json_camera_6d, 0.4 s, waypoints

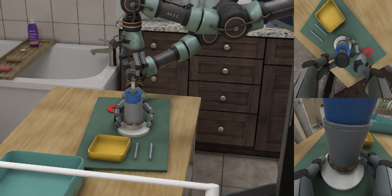R -45 83 1538, -1 75 -66, -99 -8 -8, 84, tips 0 -51 146, 12 49 147, -12 50 147. L -46 -77 1462, 0 91 42, -61 -33 72, 27, tips 0 22 144, 12 -22 145, -12 -21 145. Base. Camera 757, 0 -91 -42
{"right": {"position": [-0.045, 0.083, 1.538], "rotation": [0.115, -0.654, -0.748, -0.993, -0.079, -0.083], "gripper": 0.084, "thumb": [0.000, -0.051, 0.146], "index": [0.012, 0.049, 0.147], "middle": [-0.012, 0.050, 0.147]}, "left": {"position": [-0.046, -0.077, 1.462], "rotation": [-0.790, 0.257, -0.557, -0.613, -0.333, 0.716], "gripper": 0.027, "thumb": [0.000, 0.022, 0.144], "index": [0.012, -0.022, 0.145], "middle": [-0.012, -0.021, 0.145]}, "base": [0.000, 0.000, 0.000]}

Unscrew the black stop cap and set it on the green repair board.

{"right": {"position": [-0.042, 0.091, 1.545], "rotation": [0.114, -0.643, -0.757, -0.993, -0.079, -0.083], "gripper": 0.069, "thumb": [0.000, -0.048, 0.146], "index": [0.012, 0.050, 0.147], "middle": [-0.012, 0.042, 0.147]}, "left": {"position": [-0.048, -0.079, 1.460], "rotation": [-0.093, 0.416, -0.905, -0.996, -0.037, 0.085], "gripper": 0.012, "thumb": [0.000, -0.003, 0.133], "index": [0.012, -0.001, 0.138], "middle": [-0.012, -0.001, 0.138]}, "base": [0.000, 0.000, 0.000]}
